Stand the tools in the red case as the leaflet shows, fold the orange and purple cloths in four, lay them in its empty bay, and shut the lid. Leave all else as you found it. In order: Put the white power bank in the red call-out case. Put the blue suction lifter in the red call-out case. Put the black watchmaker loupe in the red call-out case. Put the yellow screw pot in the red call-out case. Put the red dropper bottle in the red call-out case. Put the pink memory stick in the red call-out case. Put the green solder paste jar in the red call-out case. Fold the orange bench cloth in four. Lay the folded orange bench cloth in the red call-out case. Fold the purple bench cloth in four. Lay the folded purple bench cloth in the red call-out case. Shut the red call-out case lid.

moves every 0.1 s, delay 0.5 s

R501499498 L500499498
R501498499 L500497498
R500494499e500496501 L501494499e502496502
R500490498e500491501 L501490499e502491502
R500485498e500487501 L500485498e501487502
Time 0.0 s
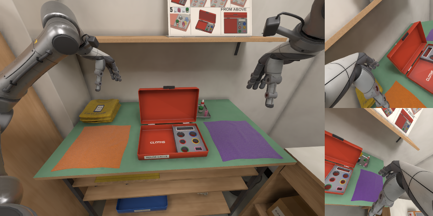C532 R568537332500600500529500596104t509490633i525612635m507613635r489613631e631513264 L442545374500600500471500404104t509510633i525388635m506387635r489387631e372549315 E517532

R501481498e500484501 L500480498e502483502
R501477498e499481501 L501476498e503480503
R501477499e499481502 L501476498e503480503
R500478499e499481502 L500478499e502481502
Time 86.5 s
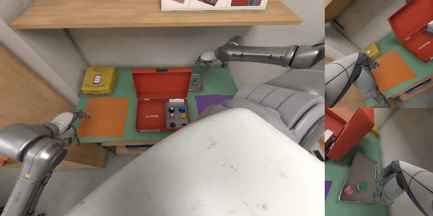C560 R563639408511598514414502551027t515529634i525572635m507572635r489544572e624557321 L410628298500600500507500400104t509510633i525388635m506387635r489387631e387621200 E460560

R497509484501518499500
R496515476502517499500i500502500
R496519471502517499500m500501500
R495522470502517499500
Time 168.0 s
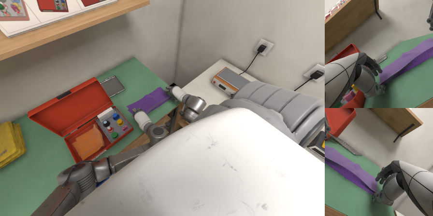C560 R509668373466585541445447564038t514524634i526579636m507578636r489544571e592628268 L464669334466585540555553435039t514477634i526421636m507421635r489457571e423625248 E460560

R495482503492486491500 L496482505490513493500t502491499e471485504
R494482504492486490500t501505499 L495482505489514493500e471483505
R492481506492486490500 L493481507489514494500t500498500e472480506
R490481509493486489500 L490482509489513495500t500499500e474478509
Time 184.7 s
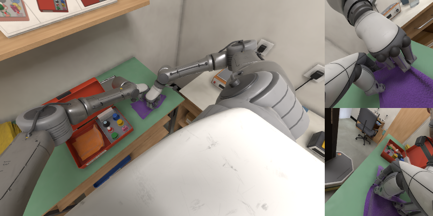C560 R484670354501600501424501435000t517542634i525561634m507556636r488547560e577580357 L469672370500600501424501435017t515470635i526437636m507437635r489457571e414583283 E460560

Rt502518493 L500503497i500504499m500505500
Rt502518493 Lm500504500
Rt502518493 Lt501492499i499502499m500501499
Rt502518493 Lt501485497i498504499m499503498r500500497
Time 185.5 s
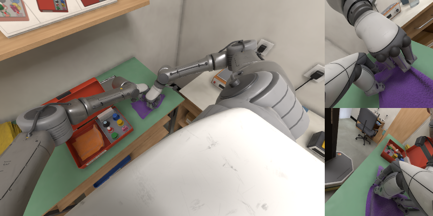C560 R484670354501600501424501435000t517542634i525561634m507556636r488547560e577580357 L469672370500600501424501435005t515469634i526448634m507448635r489457571e415583283 E460560

Rt502518493 Lt502482495i498508497m499507497r500500497
Rt502518493 Lt502482495r500499497
Rt502518493 Lt502482495r500499497
Rt502518493 Lt502482494m499508496r500499497
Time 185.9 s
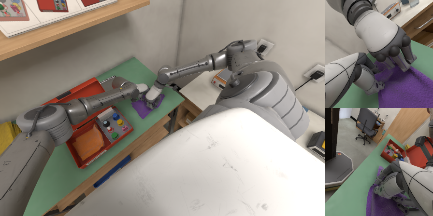C560 R484670354501600501424501435000t517542634i525561634m507556636r488547560e577580357 L469672370500600501424501435001t516465634i525449635m507447634r489457567e415583283 E460560

R500495499t502518493 L501499497t502481494m499509496
R500488499t502518493 L501491497t502481494r500499498
R499483499t502518493 L501485498t502481494
R499481498t502518493 L500482498t502480494r500498499
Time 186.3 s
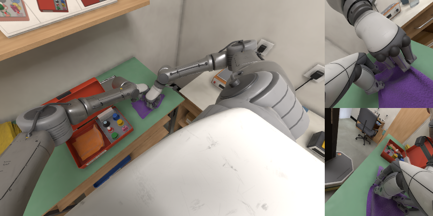C560 R484670354501600501424501435000t517542634i525561634m507556636r488547560e577580357 L469672370500600501424501435001t516465634i526449635m507447635r489456563e415583283 E460560

R500486498t502518493 L499485497t502480494
Rt502518493 L500492497t502480494
Rt502518493 Lt502480494
Rt502518493 Lt502480494m499510496
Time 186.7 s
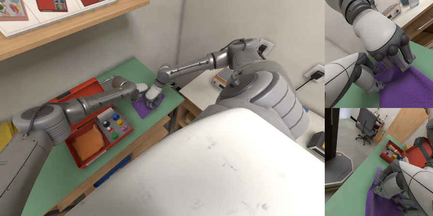C560 R484666354501600501424501435000t517542634i525561634m507556636r488547560e578577357 L470669369500600501424501435000t516465634i526450635m507448635r489455561e412581282 E460560

R500499499t502518493 Lt502480494
Rt502518493 Lt502480494m498510495
Rt502518493 Lt502479493
Rt502518493 Lt502479493
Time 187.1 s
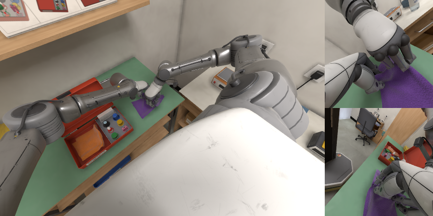C560 R485663354501600501424501435000t517542634i525561634m507556636r488547560e579575357 L469665369501600501424501435000t516465635i526449635m507448635r489453560e411579283 E460560

R500497499t502518493 L500496498t502479493
R500487499t502518493 L500486498t502479493
R499476498t502518493 L500474498t502479493
R498466497t502518493 L499463497t502479493e488476505
R497460496t502518493 L498457496t502479493
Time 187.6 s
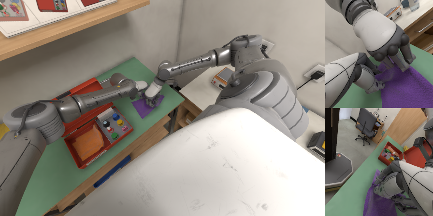C560 R485663354501600501424501435000t517542634i525561634m507556636r488547560e579575357 L469666369501600501424501435000t516465635i526450635m509448636r489453560e411579283 E460560

R493456495t502518493 L494454495t502479493
R490457493t502518493 L490454493t502479493
R485459491t502518493e491482508 L485456490t502479493
R483463490t502518493 L483460489t502479493
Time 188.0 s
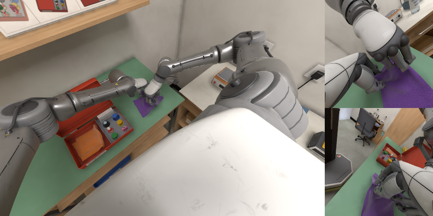C560 R484654354501600501424501435000t517542634i525561634m507556636r488547560e580570358 L469656369500600501424501435000t516465635i526450635m509448636r489453560e406573283 E460560

R485471491t502518493 L485469490t502479493
R490481493t502518493 L490478493t502479493
R496490496t502518493 L495489496t502479493e496491498
Rt502518493 L499496498t502479493
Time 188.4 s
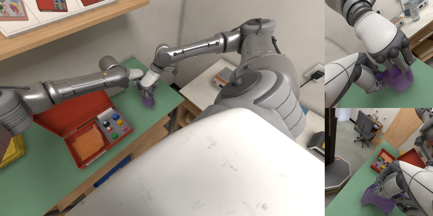C560 R480635351501600501424501435000t517542634i525561634m507556636r488547560e580561360 L465636367500600502424501435000t516465635i526450635m509448636r489453560e396561281 E460560

Rt502518493 Lt502479493
Rt502518493 Lt502479493
Rt502518493 Lt502479493
Rt502518493 Lt502479493
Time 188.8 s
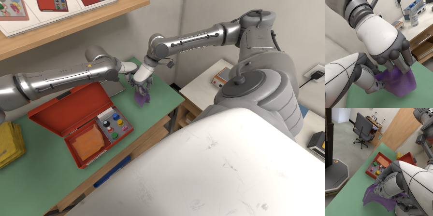C560 R476626349501600501424501435000t517542634i525561634m507556636r488547560e578558363 L461627364501600501424501435000t516465635i526449635m509448636r489453560e391554279 E460560

R499499497t502518493 L499499498t502479493
Rt502518493 L499500498t502479493
Rt502518493 Lt502479493
Rt502518493 L500499498t502479493
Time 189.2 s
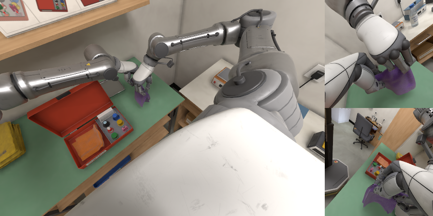C560 R476626349501600501424501435000t517542634i525561634m507556636r488547560e577558362 L461626364500600501424501435000t516465635i526449635m509448636r489453560e391553279 E460560

Rt502518493 Lt502479493
Rt502518493 Lt502479493
Rt502518493 Lt502479493
Rt502518493 Lt502479493
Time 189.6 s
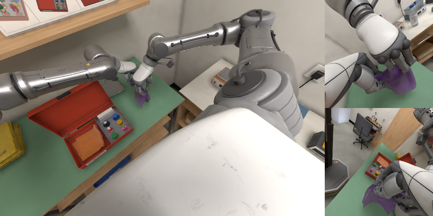C560 R475626349501600501424501435000t517542634i525561634m507556636r488547560e577558362 L460627364501600501424501435000t516465635i526449635m509448636r489453560e391554279 E460560

Rt502518493 Lt502479493
Rt502518493 Lt502479493
R498499497t502518493 L499498497t502479493
R492497490t502518493 L493497491t502479493
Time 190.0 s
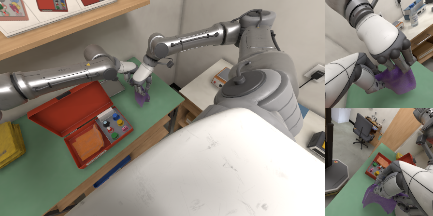C560 R475626349501600501424501435000t517542634i525561634m507556636r488547560e577558362 L460627364501600501424501435000t516465635i526449635m509448636r489453560e391554279 E460560

R483495481t502518493 L485494483t502479493
R473493472500499500500t502518493 L474492474499499500500t502479493
R465492465t502518493 L466492467t502479493e469491473
R461493462t502518493 L461494464t502479493e467491468
R459495463500500501500t502518493 L459496463t502479493e469491467
R460498464t502518493 L459498463t502479493
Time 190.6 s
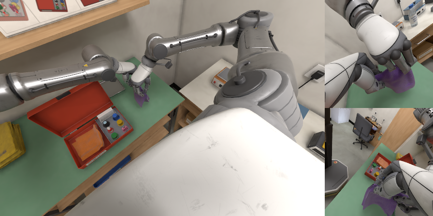C560 R472626345501600500424501435000t517542634i525561634m507556636r488547560e574560363 L457626361500600501424501435000t516465635i526450635m509448636r489453560e386553275 E460560

R460499464t502518493 L459499464t502479493
R459500464t502518493 L458500464t502479493
R458500464t502518493 L458500464t502479493
R458501464t502518493 L457500464t502479493e481489462
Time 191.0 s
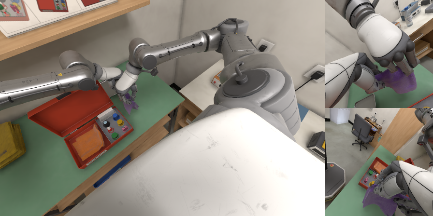C560 R456623330501600500425501434000t517542634i525561634m507556636r488547560e558568367 L441623347500600501425501434000t516465635i526450635m509448636r489453560e372549262 E460560

R458501465t502518493 L458501464t502479493
R459501465t502518493 L458502464t502479493
R459501465t502518493 L459502464t502479493
R460503464t502518493 L459503465t502479493
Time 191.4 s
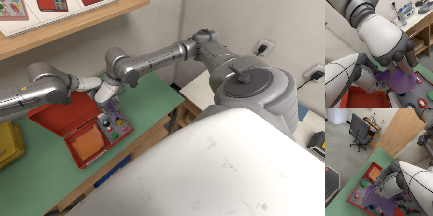C560 R438623315501600500425501434000t517542634i525561634m507556636r488547560e535578366 L423623332500600501425501434000t516465635i526449635m509448636r489453560e361547244 E460560

R460504464t502518493 L459504464t502479493e492497462
R460505465t502518493 L460505464t502479493e495496463
R461505465t502518493 L461505464499500501500t502479493e496499466
R462506465t502518493 L462506465t502479493e498501468
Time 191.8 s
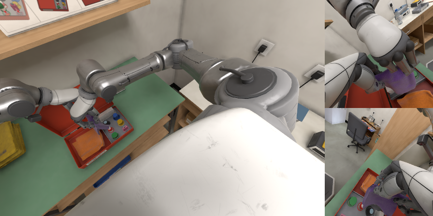C560 R419624300501600500425501434000t517542634i525561634m507556636r488547560e512583361 L405624317501600501425501434000t516465635i526450635m509448636r489453560e354543225 E460560

R461507465t502518493 L461506465t502479493e499501469
R461508465t502518493 L461507465t502479493e500502472
R462510466t502518493 L462510465t502479493e501503475
R464516468t502518493 L464516467t502479493e502508478
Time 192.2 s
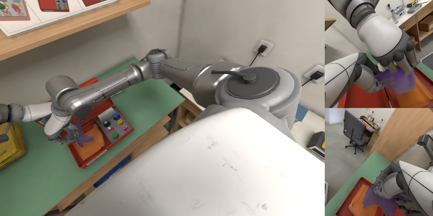C560 R402627285501600500425501434000t517542634i525561634m507556636r488547560e492586350 L387627301500600501425501434000t516465635i526450635m509448636r489453560e352542207 E460560

R467521471t502518493 L467521471t502479493e502511485
R480525482499500502500t502518493 L479524481499500501500t502479493e501513496
R495524495t502518493 L495523494t502479493e500514504
R511516511498501503500t502518493 L512514510498500502500t502479493e498509514
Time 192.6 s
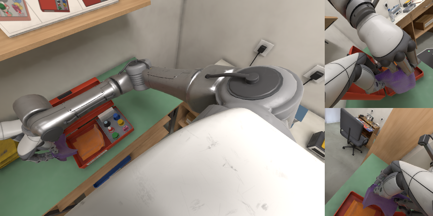C560 R384631270501600500425501434000t517542634i525561634m507556636r488547560e475587335 L370631286500600500425500434000t516465635i526449635m509448636r489453560e352542193 E460560

R524507522t502518493 L524505520498500503500t502479493e498505521
R530503526499500502500t502518493 L530501524t502479493e498503521
R529500524499500502500t502518493e528505524 L529500524499500502500t502479493
R528503522498500501500t502518493 L528502522498500502500t502479493
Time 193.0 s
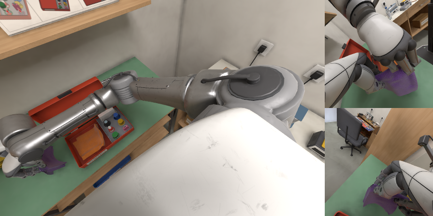C560 R375641261501600500425500434000t517542634i525561634m507556636r488547560e469590324 L360641278500600500425500434000t516465635i526449635m509448636r489453560e353547190 E460560

R527503523498500501500t502518493 L527501522t502479493
R527506523498500501500t502518493 L528505521499500501500t502479493
R526506522499500502500t502518493 L526506522499500502500t502479493
R526509521499500502500t502518493 L526509521499500503500t502479493
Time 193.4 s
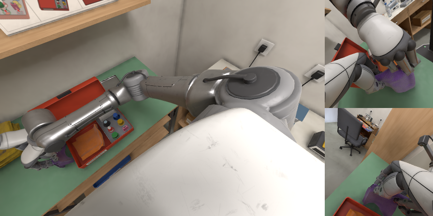C560 R384642270497600498425496434000t517542634i525561634m507556636r488547560e479595334 L370642287497600497425496434000t516465635i526450635m509448636r489453560e351546198 E460560

R524512520498500501500t502518493 L525510519499500503500t502479493
R523514518498499501500t502518493 L523512518498500502500t502479493
R521515517498499502500t502518493 L521514517498500502500t502479493
R519516516498500502500t502518493 L519516515499500503500t502479493
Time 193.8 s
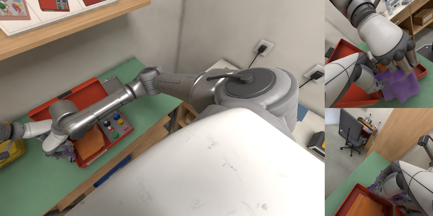C560 R396645280494600495425492435000t517542634i525561634m507556637r488547560e493598343 L381645297495600495425493434000t516465635i526450635m509448636r489453560e352549210 E460560

R518517514498500502500t502518493 L518516514499500503500t502479493
R516516512498500502500t502518493 L516516512499500502500t502479493
R514516510498500502500t502518493 L514516510499500502500t502479493
R512516509t502518493 L512516508499500502500t502479493
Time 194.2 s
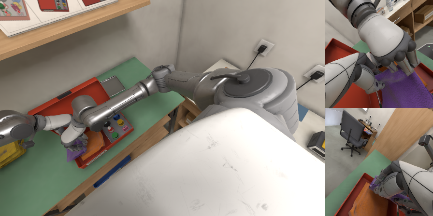C560 R405651288491599493426488434000t517542634i525561634m507556637r488547560e506601347 L390651305491599492425488435000t516465635i526450635m509448636r489453560e354554221 E460560

R510515507499500501500t502518493 L509514506t502479493
R505508504t502518493 L506508503t502479493
Rt502518493 Lt502479493
R501499499t502518493 Lt502479493
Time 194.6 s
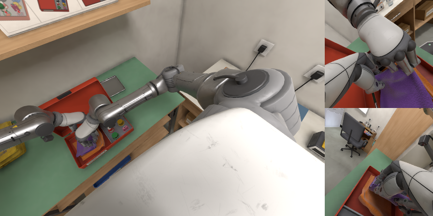C560 R411659293488599489426484435000t517542634i525561634m507556637r488547560e515603349 L397659310488599489426484435000t516465635i526450635m509448636r489453560e357561229 E460560

Rt502518493 Lt502479493
Rt502518493 Lt502479493
Rt502518493 Lt502479493
Rt502518493 L502499501t502479493
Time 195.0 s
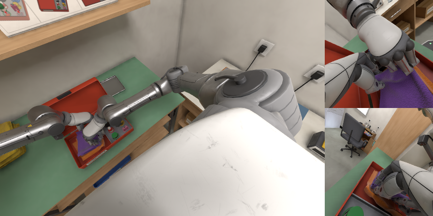C560 R413663296487598488426483435000t517542634i525561634m507556637r488547560e518604349 L399663312487599489426483435000t516465635i526450635m509448636r489453560e359564232 E460560

R502499500t502518493 L503499501t502479493
R503499500t502518493 Lt502479493
Rt502518493 L502499500t502479493
Rt502518493 Lt502479493
Rt502518493 Lt502479493
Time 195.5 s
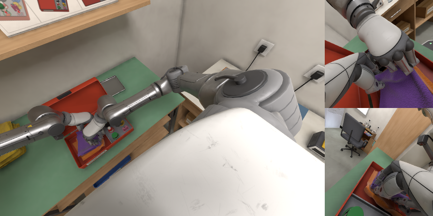C560 R413663296487598489426483435000t517542634i525561634m507556637r488547560e518604349 L399663312487599489426483435000t516465635i526450635m509448636r489453560e359564232 E460560

Rt502518493 Lt502479493
Rt502517494i500496499m499490495r500499500 Lt502480494i497506498m497508496
R501499500t500506497i500501500m500499497r501498504 L501498499t501489496i499497500m499498498r500502503
R501498500t498492500i501509501m500511499r501497507 L501497499t500501499i501482503m499485500r500501505
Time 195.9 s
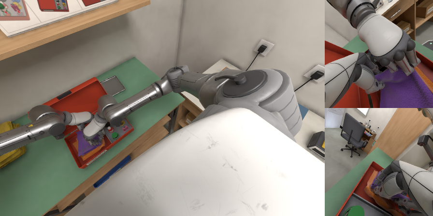C560 R414663296487598488426483435000t517542634i525561634m507556637r488547560e519604349 L399663313487599489426483435000t516465635i526450635m509448636r489453560e359565233 E460560

R501497500t498485500i501512501m500517499r500499506 L501497500t499507499i501477502m500480500r500504508
R501495500t497483501i501511501m500516500r500499506 L502496500t498510500i501478500m499481500r500502508
R502492500t498491500i500505500m500508500r500499505 L502493500t499507500i499491497m500490499e500493505
R503488501 L502489500i499496498m500497500e499491503
R504482502 L501485500
R506474503500501500500 L498482496i500499500
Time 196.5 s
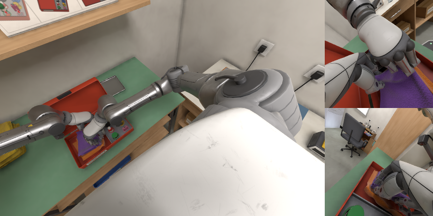C560 R414663296487598488426483435008t517540634i525566635m507562635r489544565e519604349 L399662312487599489426483435007t516464634i526442637m507439635r489455564e359564232 E460560

R508464506500503499500 L489477488
R511463509501507498500 L480475479500499500500
R511473509501512497500 L476477471500497499500
R510485509501516496500 L475481466501495499500
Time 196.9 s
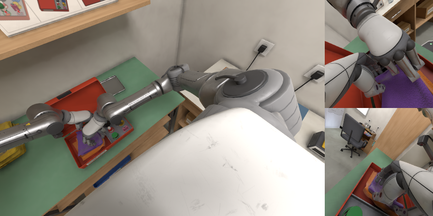C560 R414658297487598489426483435030t515528634i526574635m507574635r489543571e520602351 L400659313487599489426483435030t515472634i525427635m507425635r489457571e358561232 E460560

R509489509502518496500 L476487462502493498500e492484456
R509490510502518497500 L477491459503491497500e495487454
R509490510501518497500 L477493459503491497500e497488452
R509490510501518496500e504509495 L478494459503491497500e501489453
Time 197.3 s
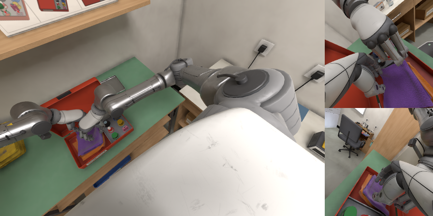C560 R418644300488599490421485441030t515528634i526574635m507574635r489543571e524598355 L393649306487599489427484434030t515473634i525426635m507426635r489457571e354553221 E460560

R509490510502518496500 L478494459503490497500e503488453
R509489510502517496500 L478493460503491497500e506484457
R510491509502517496500 L480495460503491497500e508486461
R508491509502516496500e495504497 L482494466503492498500e508487467
